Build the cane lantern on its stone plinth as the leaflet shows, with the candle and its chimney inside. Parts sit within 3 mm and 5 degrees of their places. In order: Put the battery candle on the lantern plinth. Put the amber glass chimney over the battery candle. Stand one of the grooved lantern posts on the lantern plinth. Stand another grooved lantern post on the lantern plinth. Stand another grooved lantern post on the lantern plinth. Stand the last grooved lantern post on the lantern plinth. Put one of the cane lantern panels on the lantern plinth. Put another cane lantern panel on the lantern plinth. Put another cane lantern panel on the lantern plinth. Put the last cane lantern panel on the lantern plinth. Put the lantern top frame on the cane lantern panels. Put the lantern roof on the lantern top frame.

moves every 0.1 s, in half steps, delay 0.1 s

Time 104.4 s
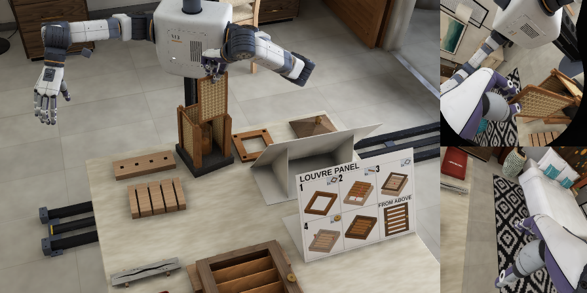C544 R378747550500600500479500402096t515488623i521606624m504606625r487607622l472604602e355736643 L498736578473596494548508413000t516462624i525448626m506447625r490457556l478458551e570739596

L500516500
L500526500
L500520500
hold
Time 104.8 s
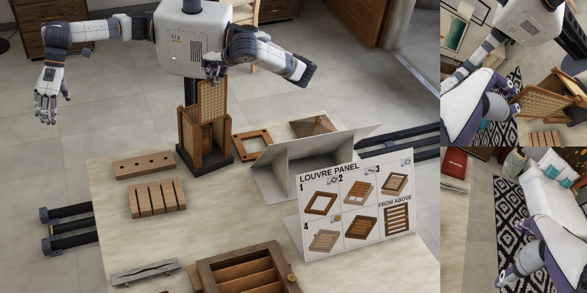C544 R378747550500600500479500402096t515488623i521606624m504606625r487607622l472604602e355736643 L498739578472596493549509413000t516462624i525448626m506447625r490457556l478458551e572741597

L500500500
hold
hold
L500508500
L500514500t504483493
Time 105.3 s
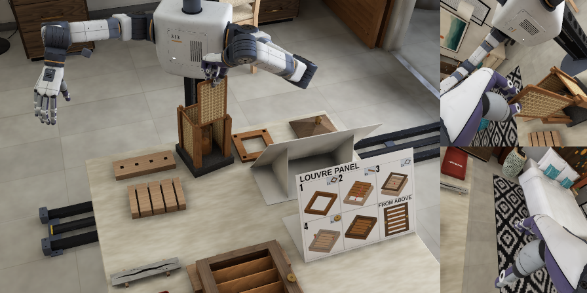C544 R378747550500600500479500402096t515488623i521606624m504606625r487607622l472604602e355736643 L498739578472596493549509413000t516462624i525448626m506447625r490457556l478458551e572742597

L500512500
hold
hold
hold
L500534498
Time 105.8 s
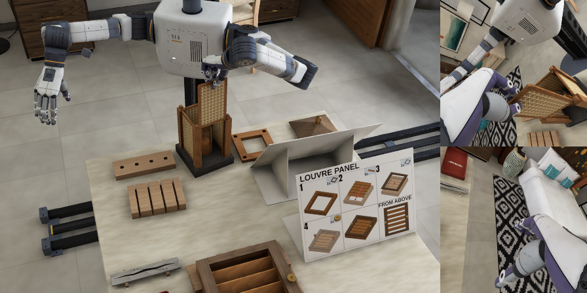C544 R378747550500600500479500402096t515488623i521606624m504606625r487607622l472604602e355736643 L498741578472596493549509413000t516462624i525447626m506447625r490457556l478458551e573742597

L500570498
L502596498502502500500e527546511
L502600500e529542515
L500606500e527548515
